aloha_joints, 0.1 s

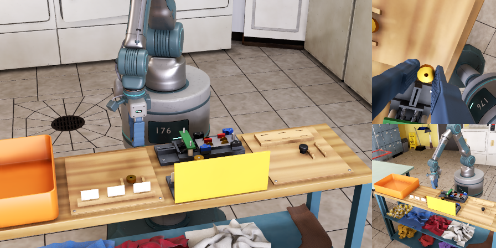R joints 15 21 118 -2 43 -113, 460 -118 872, -6 -1 -100, -98 -17 6, 25. Torso joints 93. Base. Camera 1927 -116 1725, -87 9 -48, 10 99 0
[0.254, 0.375, 2.067, -0.036, 0.754, -1.973, 0.28, 0.093, 0.000, 0.000, 0.000]

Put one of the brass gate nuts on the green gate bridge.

[0.180, 0.295, 2.103, -0.059, 0.798, -2.250, 0.01, 0.093, 0.000, 0.000, 0.000]
